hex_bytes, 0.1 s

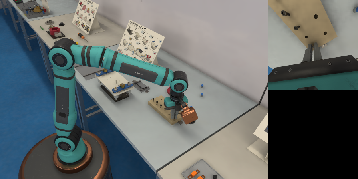R 206 811 854, 0 100 0, 97 0 22, 7. Base. Camera 1700, 0 59 80, 100 1 0

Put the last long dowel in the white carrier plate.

800800800800800800F07800800800
